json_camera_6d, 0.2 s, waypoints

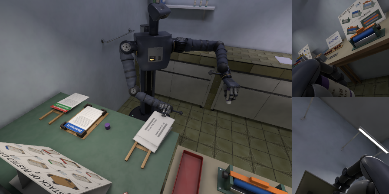R 117 120 890, -41 54 -73, 2 -80 -60, 0, tips 15 40 124, 23 52 125, 6 51 126, -10 40 60, -21 40 55. L 548 10 912, 4 98 21, -10 -20 97, 23, tips 15 -28 124, 24 -65 125, 5 -66 125, -10 -43 56, -22 -42 51. Base. Camera 1506, 1 -79 -61
{"right": {"position": [0.117, 0.120, 0.890], "rotation": [0.911, 0.257, -0.322, 0.015, -0.802, -0.597], "gripper": 0.000, "thumb": [0.015, 0.040, 0.124], "index": [0.023, 0.052, 0.125], "middle": [0.006, 0.051, 0.126], "ring": [-0.010, 0.040, 0.060], "little": [-0.021, 0.040, 0.055]}, "left": {"position": [0.548, 0.010, 0.912], "rotation": [-0.994, 0.061, -0.090, -0.101, -0.200, 0.975], "gripper": 0.023, "thumb": [0.015, -0.028, 0.124], "index": [0.024, -0.065, 0.125], "middle": [0.005, -0.066, 0.125], "ring": [-0.010, -0.043, 0.056], "little": [-0.022, -0.042, 0.051]}, "base": [0.000, 0.000, 0.000]}

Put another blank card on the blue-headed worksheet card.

{"right": {"position": [0.117, 0.081, 0.860], "rotation": [0.978, 0.137, -0.156, 0.011, -0.786, -0.618], "gripper": 0.001, "thumb": [0.017, 0.058, 0.116], "index": [0.021, 0.044, 0.122], "middle": [0.005, 0.042, 0.120], "ring": [-0.010, 0.041, 0.057], "little": [-0.021, 0.041, 0.053]}, "left": {"position": [0.548, 0.009, 0.912], "rotation": [-0.994, 0.064, -0.085, -0.097, -0.206, 0.974], "gripper": 0.008, "thumb": [0.017, -0.043, 0.120], "index": [0.023, -0.059, 0.123], "middle": [0.005, -0.060, 0.123], "ring": [-0.011, -0.042, 0.056], "little": [-0.021, -0.040, 0.052]}, "base": [0.000, 0.000, 0.001]}
